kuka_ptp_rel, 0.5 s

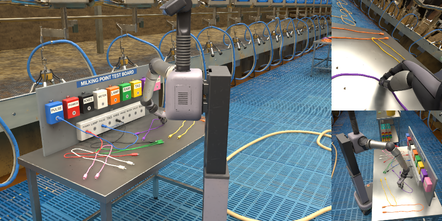R joints 110 58 -15 73 127 56 -2, 199 -592 812, -5 -33 -94, -99 14 0, 0, tips 14 34 104, 16 42 105, 5 38 52, -9 36 47. Torso joints 823. Base. Camera -14 1433 1530, 9 -95 -30, -100 -10 0

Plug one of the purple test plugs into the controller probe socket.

PTP_REL {A1 12.71, A2 -2.11, A3 -11.73, A4 5.73, A5 0.93, A6 -0.07, A7 -2.12}
GRIP(0.6)
SET_torso({t1 -0.9})
